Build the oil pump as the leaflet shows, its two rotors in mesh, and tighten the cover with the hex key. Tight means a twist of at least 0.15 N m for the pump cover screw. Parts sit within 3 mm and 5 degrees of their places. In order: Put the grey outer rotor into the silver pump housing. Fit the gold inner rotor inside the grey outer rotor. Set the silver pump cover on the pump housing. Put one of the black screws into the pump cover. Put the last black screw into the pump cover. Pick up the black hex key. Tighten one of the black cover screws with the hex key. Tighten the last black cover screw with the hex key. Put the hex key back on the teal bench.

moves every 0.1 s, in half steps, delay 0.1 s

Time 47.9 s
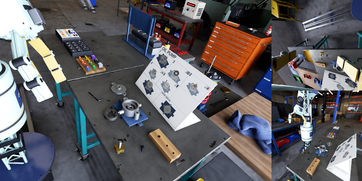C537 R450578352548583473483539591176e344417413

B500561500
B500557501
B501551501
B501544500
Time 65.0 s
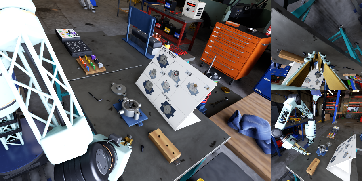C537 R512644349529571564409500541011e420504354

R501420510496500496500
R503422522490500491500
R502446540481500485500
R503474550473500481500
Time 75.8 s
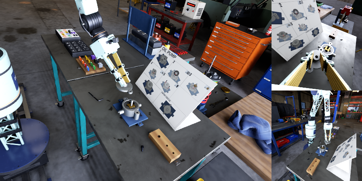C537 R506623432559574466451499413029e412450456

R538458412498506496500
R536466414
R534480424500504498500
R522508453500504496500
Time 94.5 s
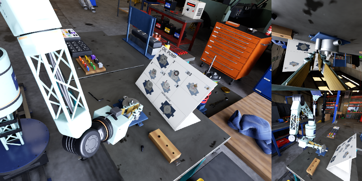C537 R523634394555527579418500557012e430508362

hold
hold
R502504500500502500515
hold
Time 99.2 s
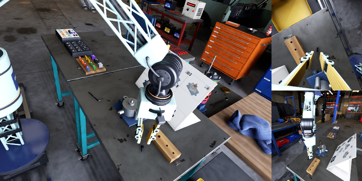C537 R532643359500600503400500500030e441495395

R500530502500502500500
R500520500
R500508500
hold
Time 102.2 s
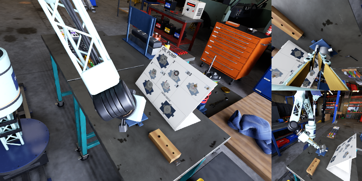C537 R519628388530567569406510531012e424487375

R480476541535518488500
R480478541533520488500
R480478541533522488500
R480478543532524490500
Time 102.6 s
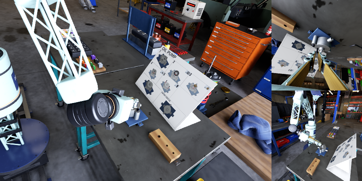C537 R515623397545547576412509547012e421487372

R478478545530524490500
R476476545528526491500
R476476545524528491500
R476474549520530491500
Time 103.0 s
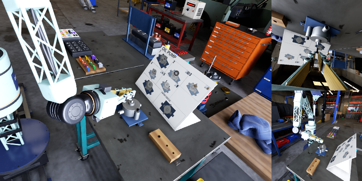C537 R511618406564528572424504565012e420485372

R477478551516530493500
R478508545510526495500
R484542535506518496500
R493564520504508496500
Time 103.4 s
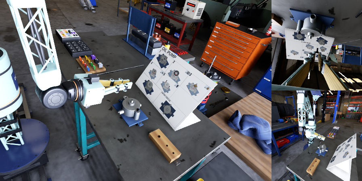C537 R506617416579520558441501581012e424486377

R498562506504502498500
R500548500
R500532500
R498516500
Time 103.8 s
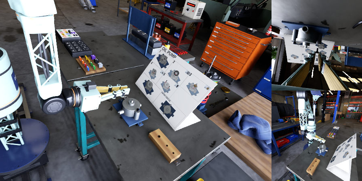C537 R506629418581516557443500582012e431497374

R498506500498500502500
hold
hold
hold
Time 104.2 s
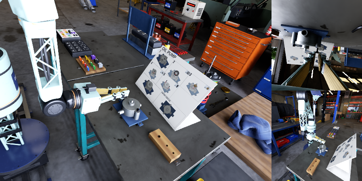C537 R505630418581518557443500582012e431497374

hold
R502498500
hold
hold
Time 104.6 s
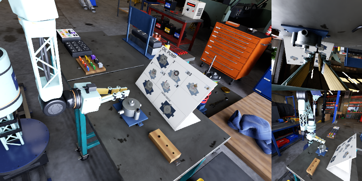C537 R506630418580518557442500582012e431497374

R500500498
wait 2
R500504500498500500500
R500508500496500502500
R500510500496500502500
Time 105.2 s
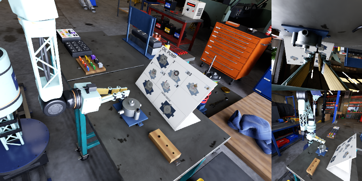C537 R506630417580518557442501582012e431497374

R500510502
R502512500
R502512500
R500512500
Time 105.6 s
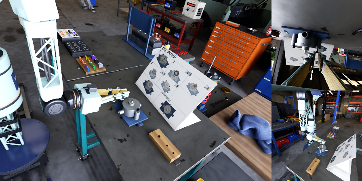C537 R506633418580519556442501582012e432498374

R500512500
hold
hold
R502504500498500500515
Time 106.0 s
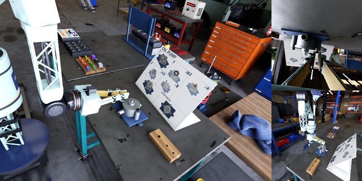C537 R505634417580519556442501582012e432500373

hold
hold
hold
hold
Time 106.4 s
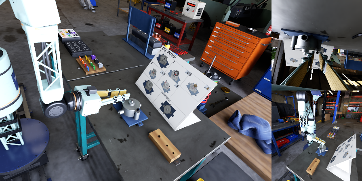C537 R506635418580519556442502582027e433500373

hold
R494490496
R486482493500498500500
R476480493500490500500
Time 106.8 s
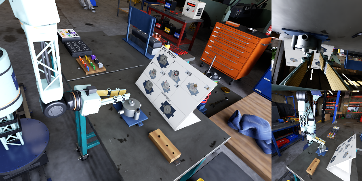C537 R504633417580519556442502582027e431498373

R470488498500478498500
R468498504498470496500
R468506508496464496500
R471510512496462496500
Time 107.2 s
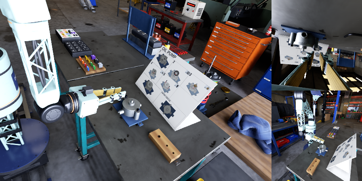C537 R498632417569519570428505570027e427498367

R470510510494462496500
R472512509490462495500
R472510507488464495500
R474510507488466497500
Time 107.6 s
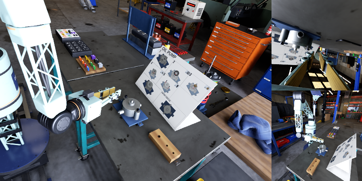C537 R492634419549522584413511548027e427501365

R476508509488466497500
R476508509486466497500
R476508509484466499500
R476508507484466499500
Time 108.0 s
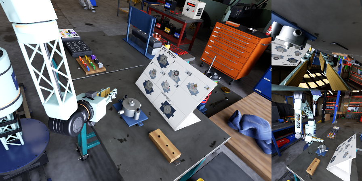C537 R486636421528530591404517524027e429500368

R478508507484466499500
R478508507482466499500
R478508509482466499500
R480508509482468499500
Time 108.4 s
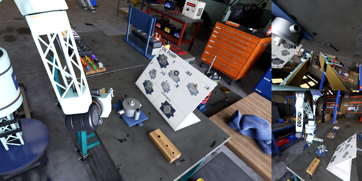C537 R482637422506541591402519498027e431497374

R480506507482468501500
R478506507482466501500
R478508507482466501500
R480508507482466501500
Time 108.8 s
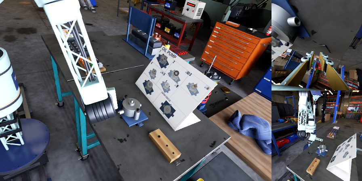C537 R477639423485552584405518473027e435495383

R480506507480468501500
R480508507480468501500
R478506507480466503500
R480506507480466503500
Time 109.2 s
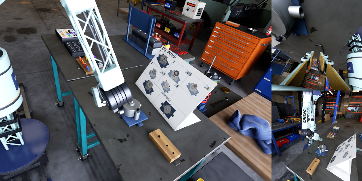C537 R473641425467562571415512449027e438492393

R482506507480466503500
R482506505482470503500
R484508505484474503500
R488504505488480503500
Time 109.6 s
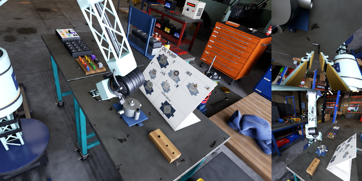C537 R469642425452569554427503432027e441490404

R494502504492486502500
hold
R498502500
R498500500
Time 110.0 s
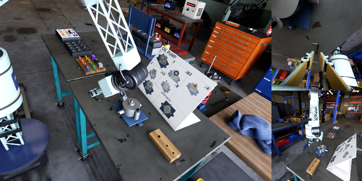C537 R468642426448571548432500427027e442490408

hold
R498500502
R494510506
R487518513
R483524517
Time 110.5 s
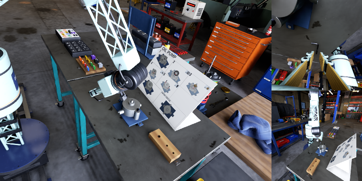C537 R467643427448571548431500427027e442490408

R481524519
R483522515
R489516511
R494508504
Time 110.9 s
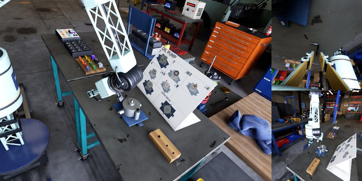C537 R464648430448570549431500427027e443491409

hold
R498502502500500500497
hold
hold
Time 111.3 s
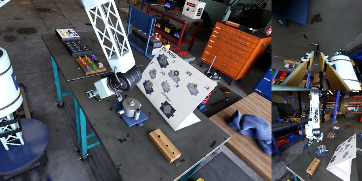C537 R464649431449571549431500427026e443491409

hold
hold
R498502500500500500490
R498502500500500500490
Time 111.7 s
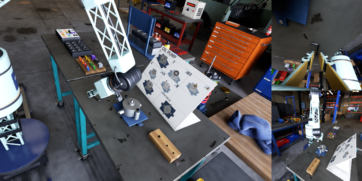C537 R463649431449571549431500427016e443491409

R500502500500500500484
hold
hold
hold
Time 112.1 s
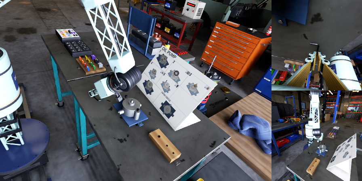C537 R463649431449571549431500427006e443491409

R500494500
R500480500
R504470496496498496500
R512466491491494490500
R519470487485490483500
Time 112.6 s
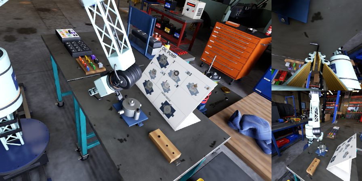C537 R464645430450573547432500427006e440486411

R525478485479486477500
R529482482477484475500
R533484482475484473500
R535482480476484471500
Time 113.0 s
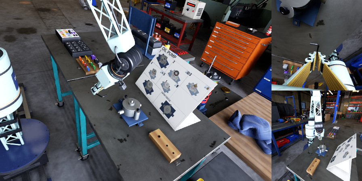C537 R469640427458585532439500420006e433474419

R533482480476484471500
R535482478476484469500
R535482478478482469500
R537480478480482469500
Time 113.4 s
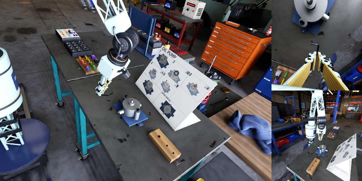C537 R477637422474596514449499414006e424463427

R539480478480482469500
R539478476480482469500
R541478476482482469500
R543478476484482469500
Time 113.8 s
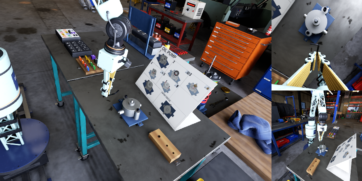C537 R485632417495600499460497408006e416455431

R543478474484482469500
R543476472486482467500
R547476472488482465500
R547476472490482466500
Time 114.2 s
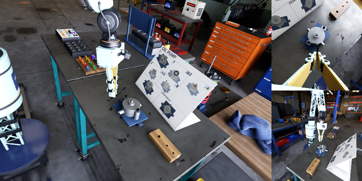C537 R494628412518598490472496404006e409449432

R547476472492482466500
R549474471494482466500
R550472469496482464500
R550472467498482464500
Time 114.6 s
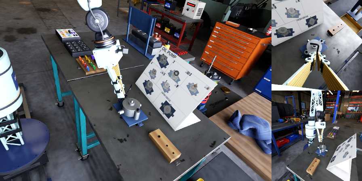C537 R504622406541590489484496401006e405447428

R552472465500482464500
R550476467502482464500
R552480467504482464500
R539498474505486472500
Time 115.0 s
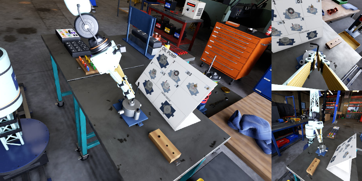C537 R515617400563578496496498400006e406449419

R519530487503492484500
R506548496
R502542498
R500524498
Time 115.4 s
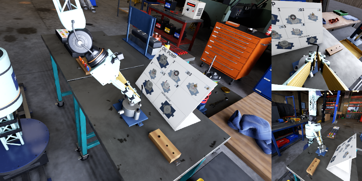C537 R519622397571571501502500400006e413456413

R500512498
hold
hold
hold
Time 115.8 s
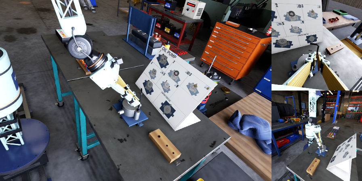C537 R519625397571571501501500400006e414457413

R500508500502500502500
R500514500
R500514500502498502500
R500510500
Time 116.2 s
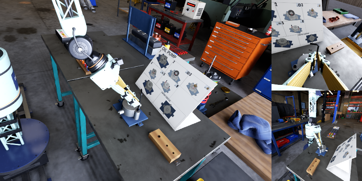C537 R519627397570572501501501400006e415458412

R498508500
R500508500500504500500
R500506504500514500500
R500506506500526502500
